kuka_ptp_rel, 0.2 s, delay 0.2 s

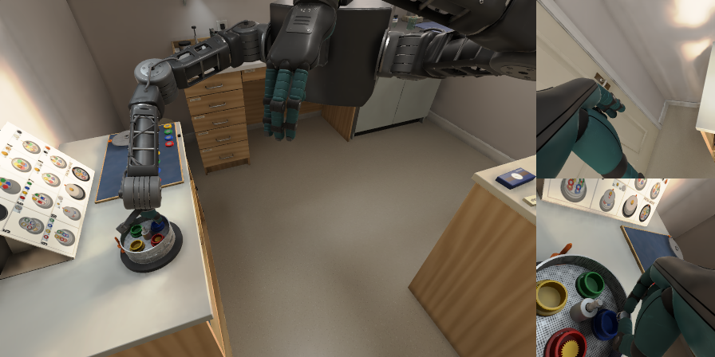R joints 83 32 -104 67 76 -108 135, 560 -315 941, -23 5 -97, -23 -97 1, 2, tips 18 34 106, 19 58 108, 6 44 68, -10 41 61. L joints 113 34 -78 102 80 -96 66, 520 81 1339, 0 0 -100, -100 0 0, 96, tips 15 12 123, 21 -106 124, 4 -106 125, -13 -107 122. Torso joints 414. Base. Camera 872 220 1537, -66 -34 -67, -42 91 -4

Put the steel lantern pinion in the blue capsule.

R: GRIP(0.0)
